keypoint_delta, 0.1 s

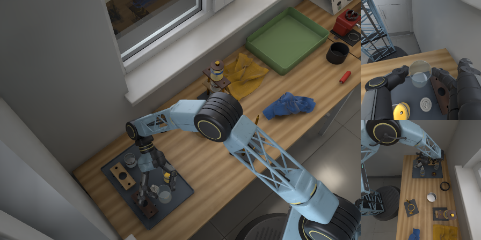R -136 1403 466, 31 59 -74, -92 0 -39, 50, tips 0 -40 176, 30 102 174, 0 34 178, -30 102 174. Camera 1564, -4 87 49, 100 5 0

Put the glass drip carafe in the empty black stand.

R538460522459498475481498504t500513497i500506496m500481495r500506496
